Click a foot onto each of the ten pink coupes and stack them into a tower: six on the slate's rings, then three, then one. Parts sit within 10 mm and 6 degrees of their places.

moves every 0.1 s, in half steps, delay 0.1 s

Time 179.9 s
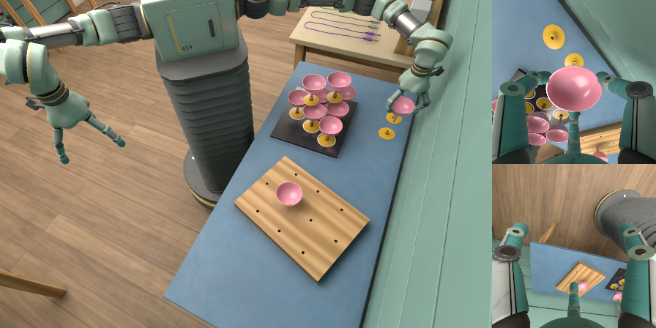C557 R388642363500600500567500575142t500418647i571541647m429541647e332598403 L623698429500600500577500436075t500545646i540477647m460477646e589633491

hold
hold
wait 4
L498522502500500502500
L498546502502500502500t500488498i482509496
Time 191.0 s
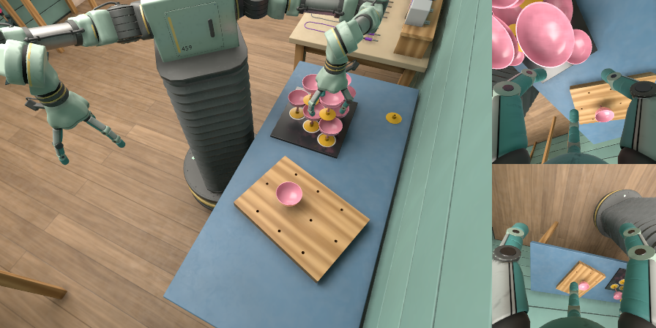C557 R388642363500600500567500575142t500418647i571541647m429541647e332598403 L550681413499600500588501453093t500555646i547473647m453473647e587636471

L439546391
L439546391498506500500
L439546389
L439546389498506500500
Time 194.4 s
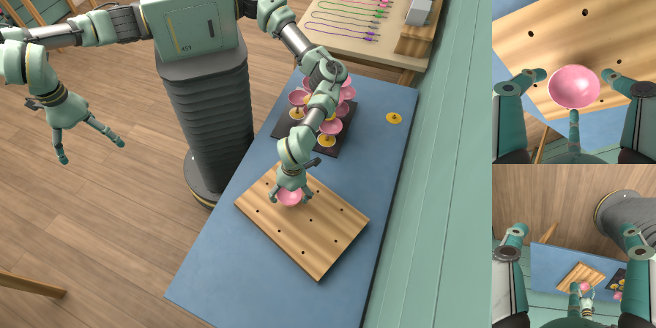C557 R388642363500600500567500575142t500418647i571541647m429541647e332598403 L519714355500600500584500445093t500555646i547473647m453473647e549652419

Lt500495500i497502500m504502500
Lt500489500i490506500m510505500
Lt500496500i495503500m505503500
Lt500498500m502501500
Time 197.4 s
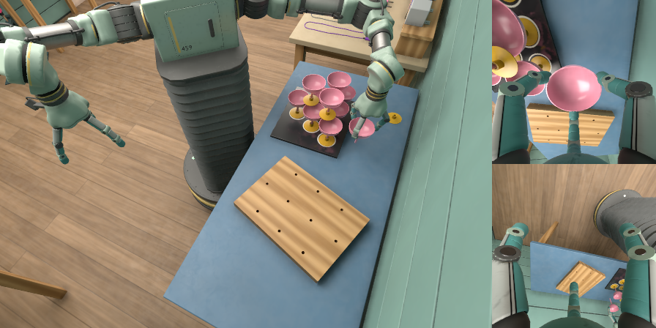C557 R388642363500600500567500575142t500418647i571541647m429541647e332598403 L587699410499600500599501487075t500545646i540477646m460477646e588637478

L611494594500478498500
L611494594500480498500
L613494594500480500500
L613494594500480500500
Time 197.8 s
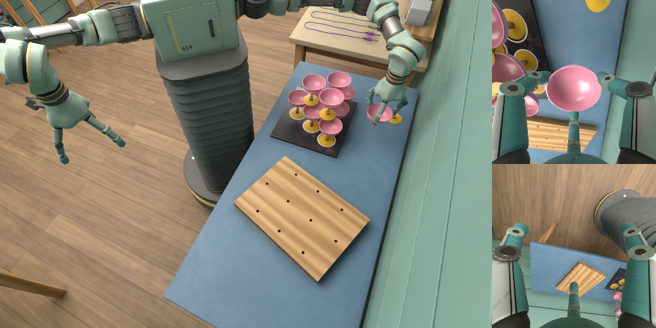C557 R388642363500600500567500575142t500418647i571541647m429541647e332598403 L608698426500600500600500501075t500545646i540477646m460477646e589632494

L611494594500478500500
L611494592500480498500
L606496589500480498500
L592494576500484498500
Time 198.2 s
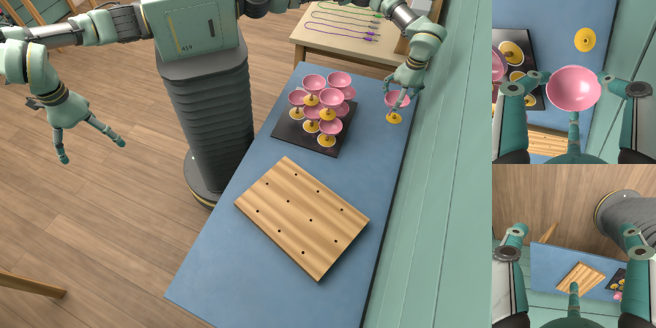C557 R388642363500600500567500575142t500418647i571541647m429541647e332598403 L626698441500600500599500512075t500545646i540477646m460477646e589629500

L568496559500486498500
L540496538
L517496519
hold
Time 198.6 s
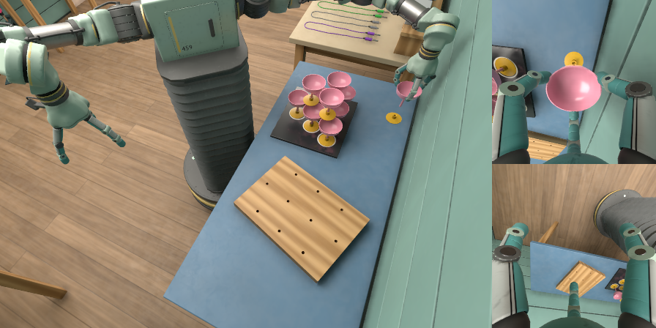C557 R388642363500600500567500575142t500418647i571541647m429541647e332598403 L636698449500600500598500518075t500545646i540477646m460477646e589629501

hold
L498496502
hold
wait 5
L496522501
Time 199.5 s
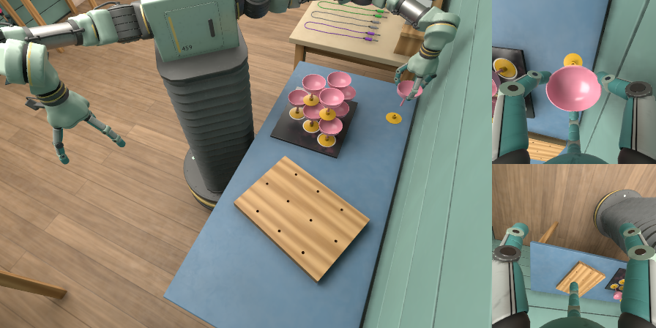C557 R388642363500600500567500575142t500418647i571541647m429541647e332598403 L636698449500600500598500518075t500545646i540477646m460477646e589629501

L496546501
L496566501
L498566502
L498552502
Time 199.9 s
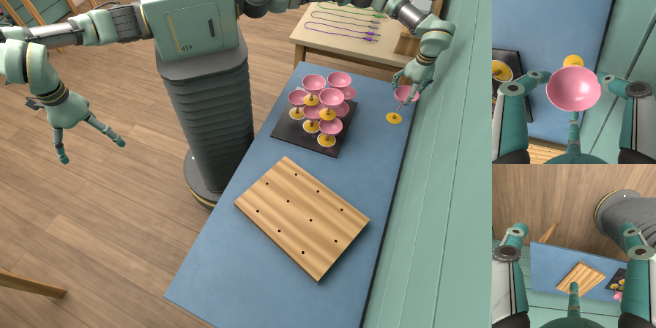C557 R388642363500600500567500575142t500418647i571541647m429541647e332598403 L636707449500600501598500518075t500545646i540477646m460477646e589632499

L497536504
L497522504
L496514501
L496508501
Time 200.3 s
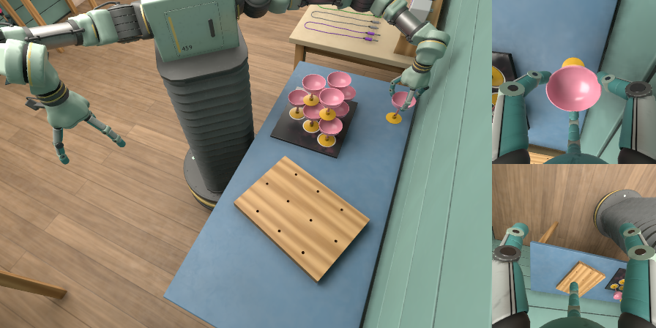C557 R388642363500600500567500575142t500418647i571541647m429541647e332598403 L636712449500600500598500519075t500545646i540477646m460477646e589633498

hold
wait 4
L496496501
L494494499
hold
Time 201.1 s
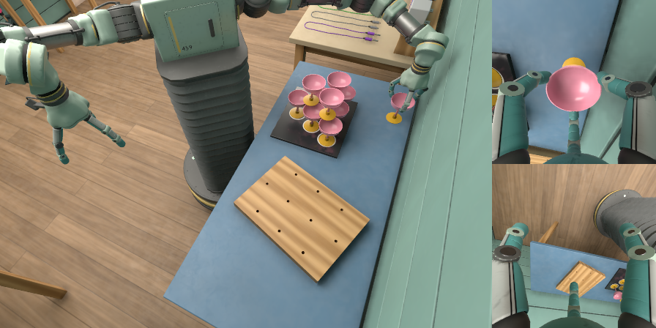C557 R388642363500600500567500575142t500418647i571541647m429541647e332598403 L636713449500600501598500518075t500545646i540477646m460477646e589634498

hold
L498496502
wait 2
L498504502
L498510502t500490498i487507498m513508498
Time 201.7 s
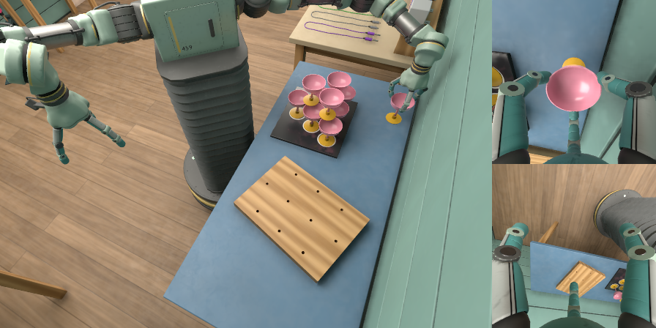C557 R388642363500600500567500575142t500418647i571541647m429541647e332598403 L635713449500600500598500518075t500545646i540477646m460477646e589633498

L498512502t500497500i495502500m504503500
L498512502t500501500i501500500m499500500
L498526502t500502500i502499500m498499500
L495550503t500503500i503499500m498498500
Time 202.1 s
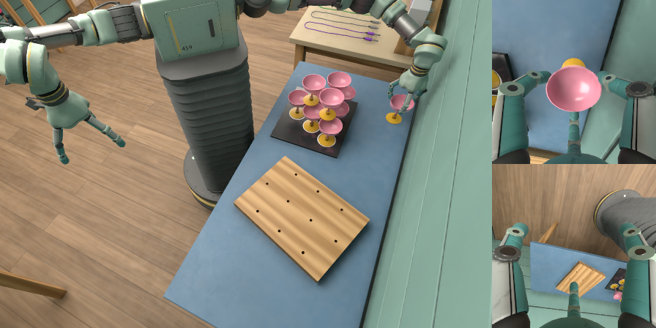C557 R388642363500600500567500575142t500418647i571541647m429541647e332598403 L635716449500600500598500518079t500547646i541476647m459476646e589635497

L495574503
L498584502t500502500
L498578502
L499564504
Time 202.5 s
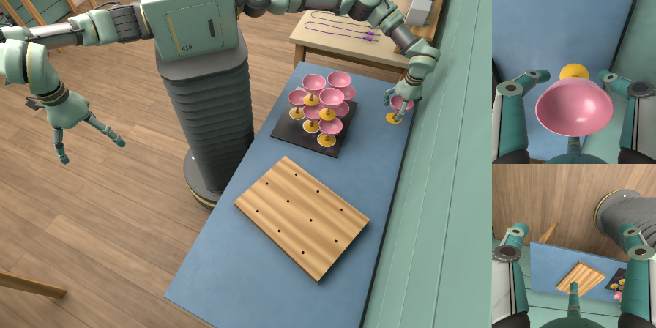C557 R388642363500600500567500575142t500418647i571541647m429541647e332598403 L635729449500600501598500518083t500550646i543475647m457475646e588641493

L499548506498500500500
L499536508t500504500i504498500m496498500
L499536508t500506500i504497500m495498500
Lt500505500i504497500
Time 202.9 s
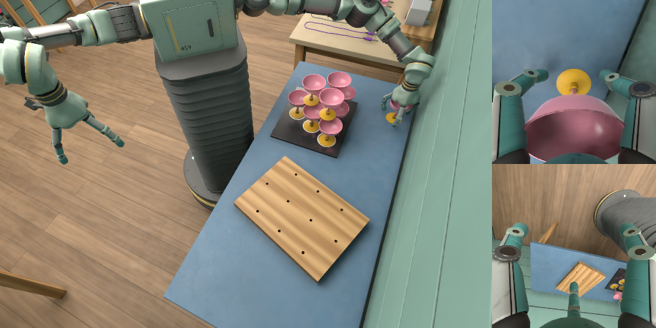C557 R387642363500600500567500575142t500418647i571541647m429541647e332598403 L635733449501600499598499519093t500554646i547473646m452472646e588644491

L497512504
L496484499m501500501
L496448499t500497501i498501501m503501501
L496414499t500492500i491505500m509505500
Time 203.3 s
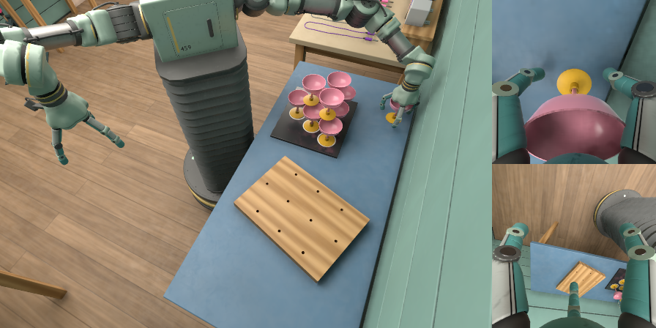C557 R388642363500600500567500575142t500418647i571541647m429541647e332598403 L635732449500600500598500518097t500556646i549471646m451472647e588643492

L497392504t500492500i491505500m509505500
L493398503t500493500i492505500m508505500
L493428503t500504500i504498500m496498500
hold
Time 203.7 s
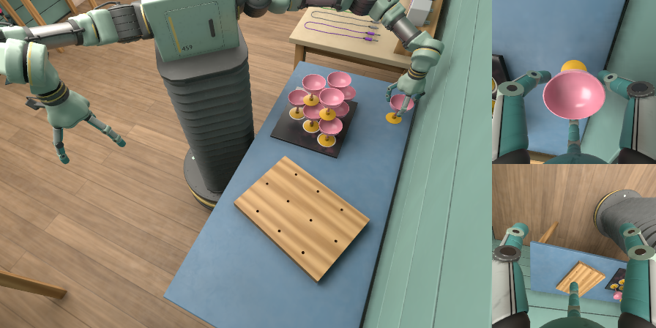C557 R388642363500600500567500575142t500418647i571541647m429541647e332598403 L635716449500600500598500518080t500549647i541476647m459476647e589634498

hold
Lt500495500i496503500m504502500
L500498500t500495500i496503500m504503500
Lt500495500i496502500m504503500
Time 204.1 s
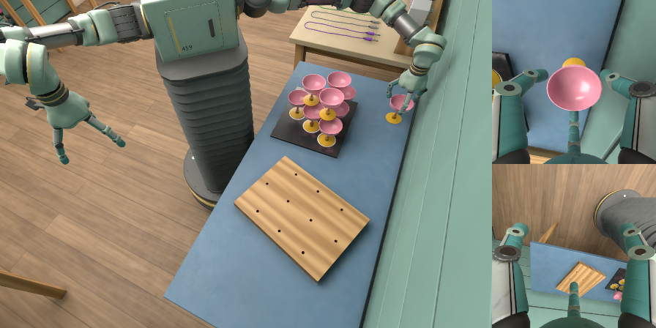C557 R388642363500600500567500575142t500418647i571541647m429541647e332598403 L635715449500600500598500518083t500550647i543476647m457475647e589634498

Lt500495500i496502500m504502500
Lt500495500i496502500m504502500
Lt500498500
Lt500493499i490506498m510506498
Lt500488498i483510497m517510497
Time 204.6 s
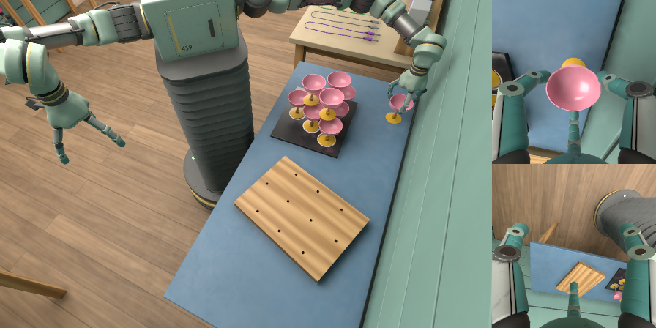C557 R388642363500600500567500575142t500418647i571541647m429541647e332598403 L635715449500600500598500518077t500546647i540477646m460477646e589634498

L498492502t500487497i482510496m518510496
L498472502t500487498
L496442501500502500500
L486408499500504500500
L472382497500506500500
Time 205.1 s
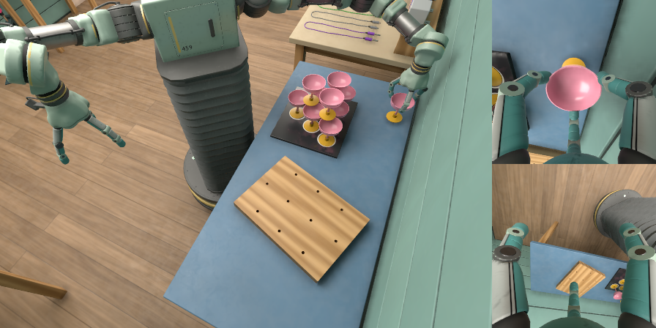C557 R388642363500600500567500575142t500418647i571541647m429541647e332598403 L635710449500600500598500518075t500546646i540477646m460477646e589632500

L453370491500508500500
L433372488500508500500
L412386480500508500500
L396400477500508500500
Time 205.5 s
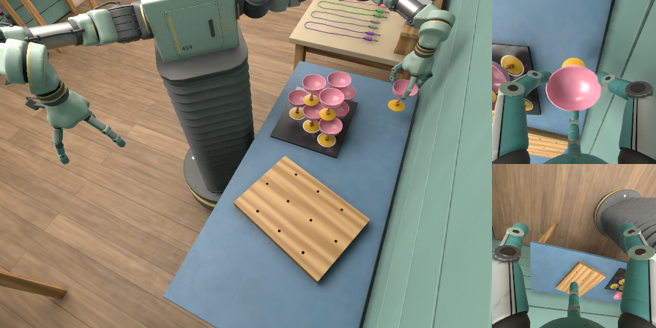C557 R388642363500600500567500575142t500418647i571541647m429541647e332598403 L627690447500600500599500514075t500546646i540477646m460477646e588625507

L385412473500508500500
L377420473500510502500
L374424475500510502500
L374426479500510502500
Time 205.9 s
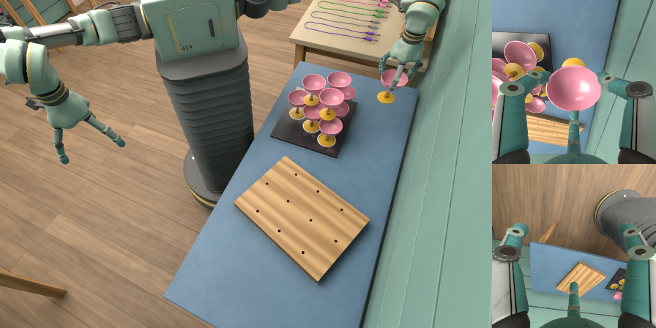C557 R388642363500600500567500575142t500418647i571541647m429541647e332598403 L609676442501600500600500509075t500546646i540477646m460477646e587622510

L373424485500508502500
L374424489500508500500
L372424499502508502500
L372426509502508500500
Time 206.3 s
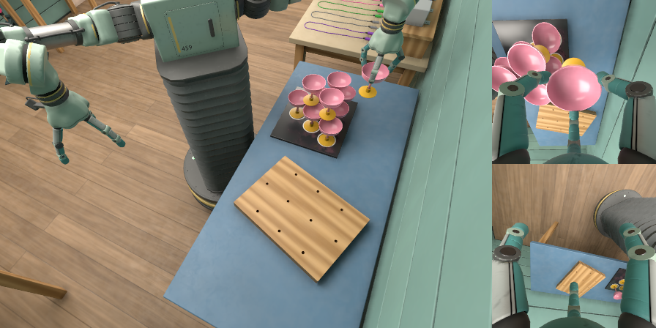C557 R388642363500600500567500575142t500418647i571541647m429541647e332598403 L588664440501600500600499504075t500546646i540477646m460477646e588623508

L376426524500510502500
L381430537500510502500
L400444547500508502500
L422464549502506502500
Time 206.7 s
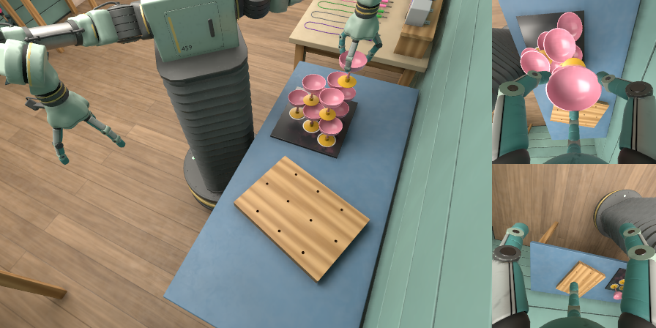C557 R388642363500600500567500575142t500418647i571541647m429541647e332598403 L569652443501600500600499499075t500546646i540477646m460477646e589623504

L450496538
L473522524500504502500
L488528512
L495520507
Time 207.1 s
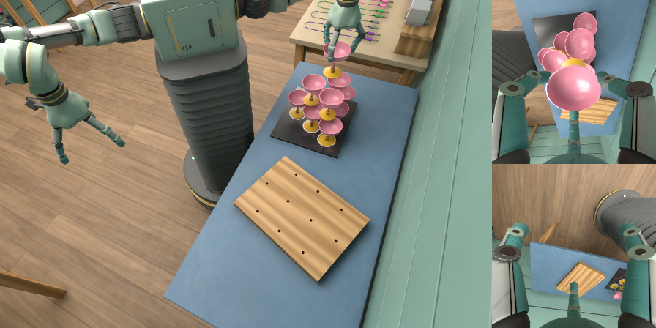C557 R388642363500600500567500575142t500418647i571541647m429541647e332598403 L560651449500600500600500496075t500546646i540477646m460477646e588622507

hold
hold
hold
hold
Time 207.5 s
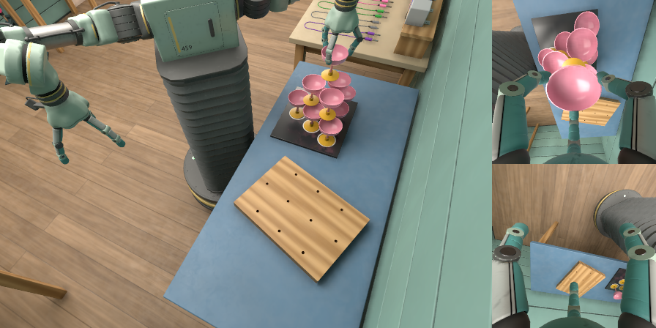C557 R388642363500600500567500575142t500418647i571541647m429541647e332598403 L560653449500600500600500496075t500546646i540477646m460477646e588621508

Lm516511497
hold
L500500502
hold
hold
